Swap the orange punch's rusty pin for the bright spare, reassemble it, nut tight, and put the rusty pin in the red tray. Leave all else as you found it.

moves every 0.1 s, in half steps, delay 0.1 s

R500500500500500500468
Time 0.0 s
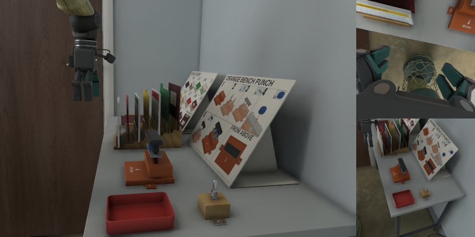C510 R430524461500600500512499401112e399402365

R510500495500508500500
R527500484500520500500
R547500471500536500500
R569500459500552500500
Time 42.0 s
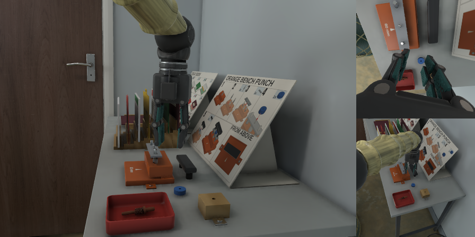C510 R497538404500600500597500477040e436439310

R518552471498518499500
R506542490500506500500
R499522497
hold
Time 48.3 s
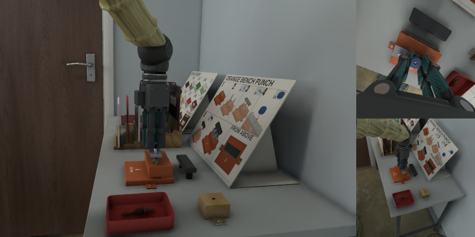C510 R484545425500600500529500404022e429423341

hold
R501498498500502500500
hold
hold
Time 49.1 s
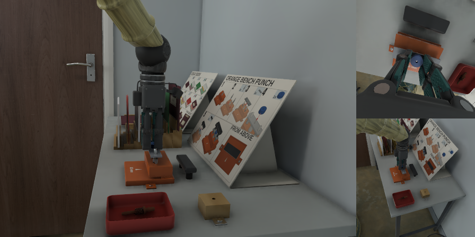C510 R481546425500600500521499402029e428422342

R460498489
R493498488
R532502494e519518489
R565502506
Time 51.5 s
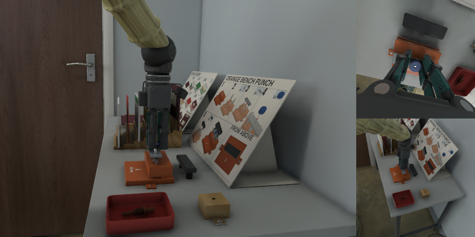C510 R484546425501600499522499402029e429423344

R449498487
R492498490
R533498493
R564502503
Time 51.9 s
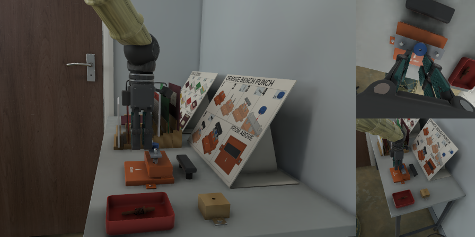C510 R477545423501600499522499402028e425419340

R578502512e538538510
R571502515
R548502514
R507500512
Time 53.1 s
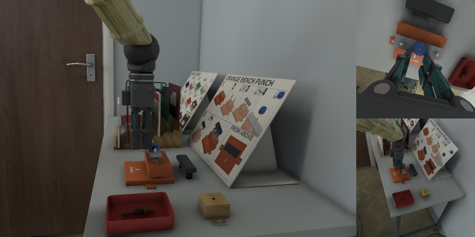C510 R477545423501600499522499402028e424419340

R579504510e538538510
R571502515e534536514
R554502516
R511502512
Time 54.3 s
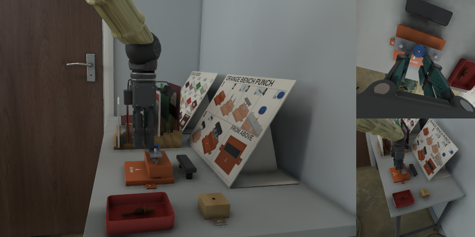C510 R479545424501600500522500402028e425419340

R523502508
R504498505501502498488
R500500504
R499500502498500499500
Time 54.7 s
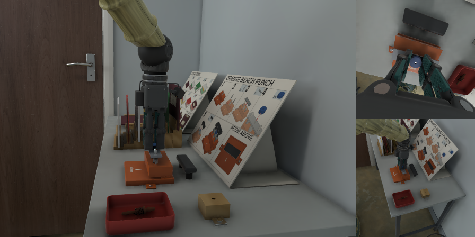C510 R484546425500600500521500402023e428422342

R500500500
hold
R500500500500500500492
hold
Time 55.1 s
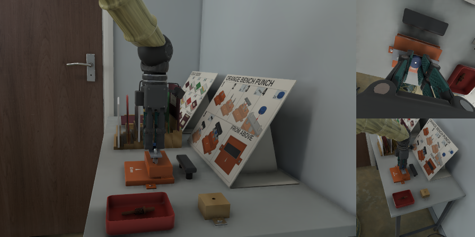C510 R484546425500600500521499402022e428422342

hold
R500500500500522500500e496496507
R500500500500544500500
R500500500500554500500
R500500500500552500500
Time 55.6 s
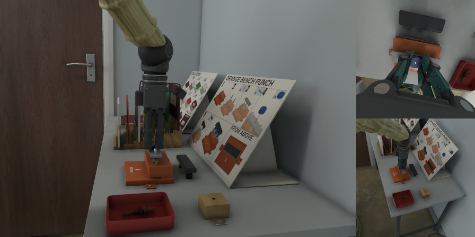C510 R484546425500600500506500400023e427421344

R500500500500540500500
R500500500500484500500
hold
hold
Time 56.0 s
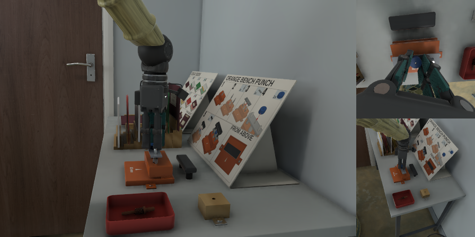C510 R484546425500600500493500400023e425419347

hold
hold
R500500500500500500510
hold
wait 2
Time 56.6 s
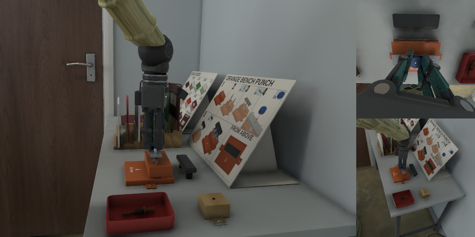C510 R484546425500600500494500400022e425419347

hold
hold
hold
hold
R500492500
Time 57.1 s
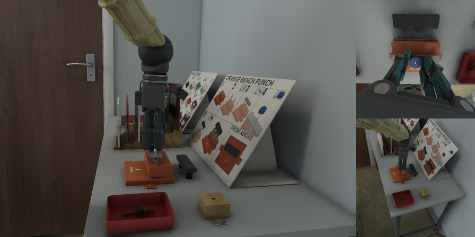C510 R484546425500600500494500400032e425419347

R500474500e492492490
R506462502500512500500e488488497
R520464506500536500500e485486516
R531476511500554500520e485490535
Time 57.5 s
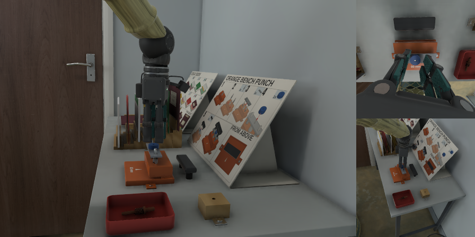C510 R486539425500600500481500402032e422417347

R537488509500562500500e489494547
R538496508500566500500e491498551
R538500508498566499500e494500553
R538502508498564499500
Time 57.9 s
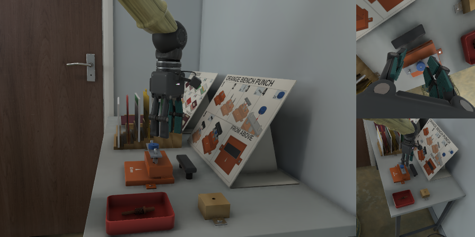C510 R493538427500600500442500419052e421416355

R540504509500564500500
R537508509500564500500
R537516509500562500500
R531524508499554497500e505518544
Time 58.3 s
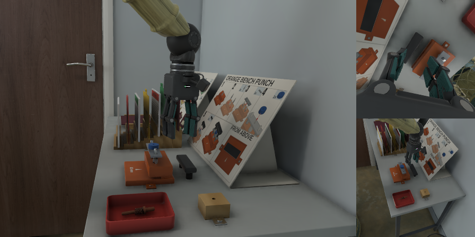C510 R502539429499600500410499456052e420418367

R521530504499536497500e509518530
R512528500500518500500
R503514502500506500500
hold
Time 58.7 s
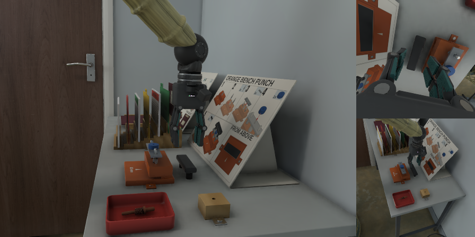C510 R506545429499600499402499479052e422422374

hold
hold
R500520500
R498540499
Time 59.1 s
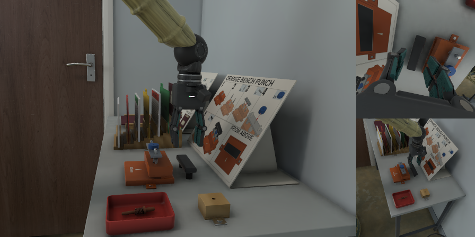C510 R506545430500600499402500478052e422422375

R498552499
R500554500
R500550500
R497542501
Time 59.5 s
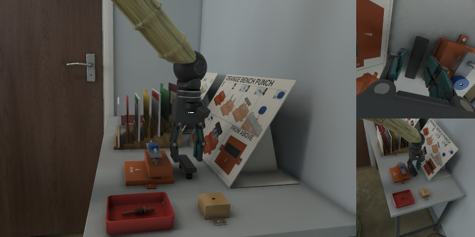C510 R506558429500600499402500478052e426427378

R497524501
R500506500
hold
R500500500501502498472
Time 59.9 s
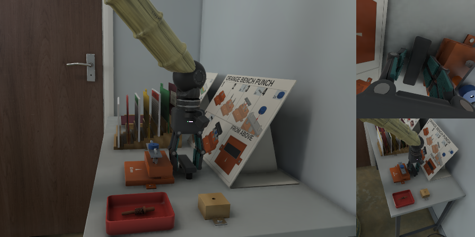C510 R506561429500600499402500478052e427429379

hold
R500498500500500500500
R500498500
hold
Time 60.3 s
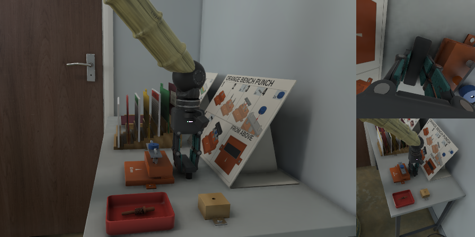C510 R506561429500600500402500479031e427429379

hold
R500478500500500500490e495492490
R500452500e486480484
R497422501e473466483
R488406500e462458481
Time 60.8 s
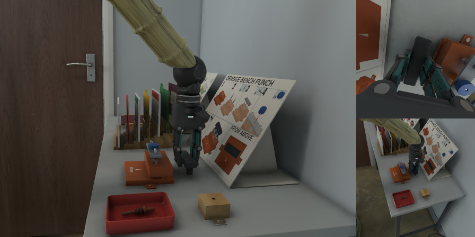C510 R506554429500600500402500479031e424424376

R468408494e450448478
R445422486
R423450484
R411480483
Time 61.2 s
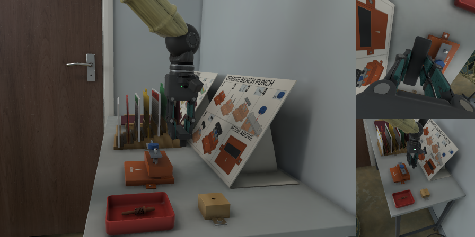C510 R499537428501600500402501479031e415415372

R430508486
R459522490e491492492
R482522495e504500493
Re504502498
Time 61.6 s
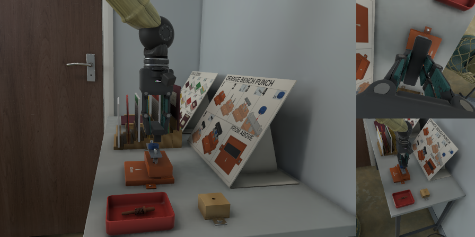C510 R484537425500600500402500479031e406408370

hold
hold
hold
R500504500502500501500
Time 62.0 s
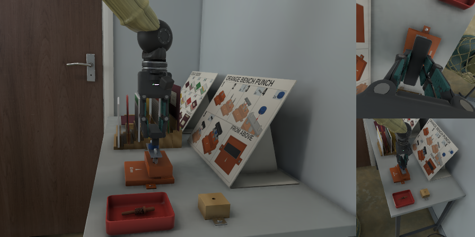C510 R484538425500600500402500479031e406408370

R500508500
R501510498
R500508500
R500508500
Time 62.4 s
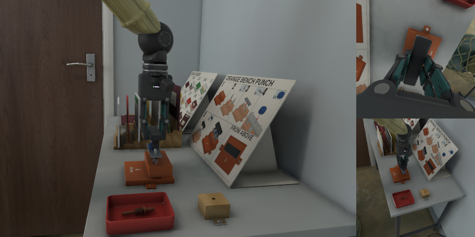C510 R484540425500600500402500479031e407409369

R500508500
R500510500
R500508500
R500504500
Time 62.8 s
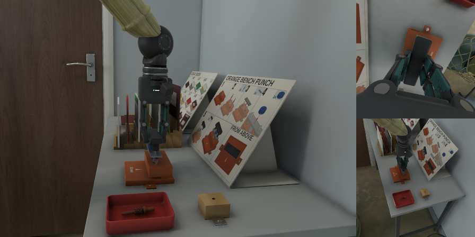C510 R484542425500600500402500479031e408409370

hold
hold
R499500502500500500519
hold
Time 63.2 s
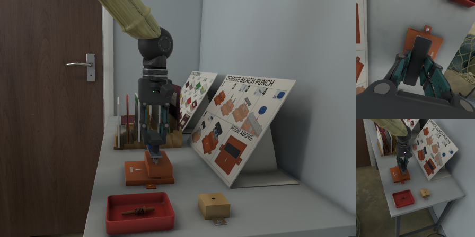C510 R484542425500600500402500479031e408410370

R500500500
hold
R500492500
R500476500
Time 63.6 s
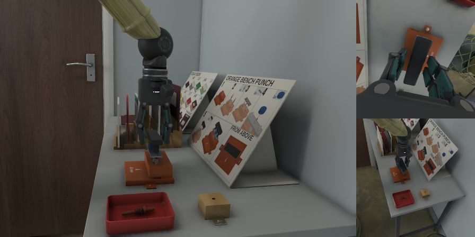C510 R484542425500600500402500479050e408410370

R500452500
R499428502
R499416502500500500540e470474476
R500414500500500500540
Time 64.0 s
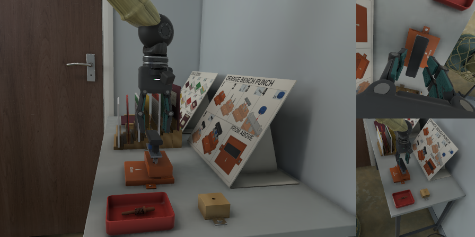C510 R484532425500600501402500479050e404406368

R501428498500500500540
R500446500499500502540
R499466502499500502523
hold
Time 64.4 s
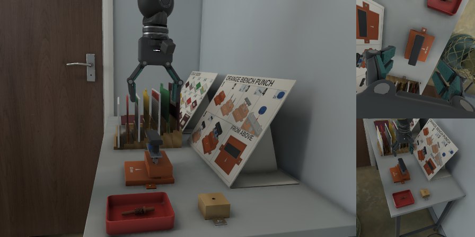C510 R484516425500600500402500479104e398402364

hold
hold
R500500500
hold
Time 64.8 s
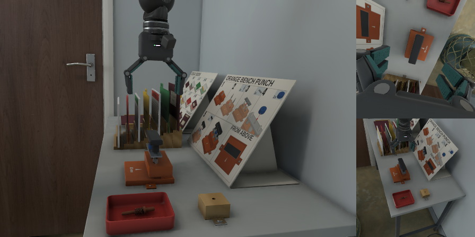C510 R484515425500600500402500479112e397401364

hold
hold
hold
R500500500
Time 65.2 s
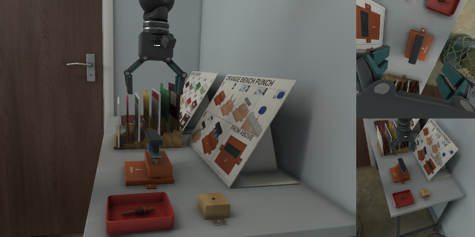C510 R484515425500600500402500479112e397401364

hold
hold
hold
hold
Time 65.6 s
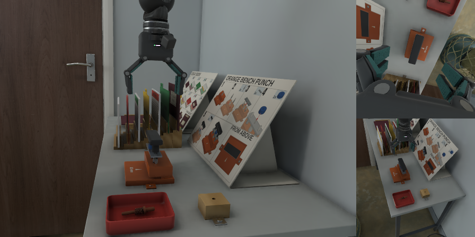C510 R484515425500600500402500479112e397401364

done
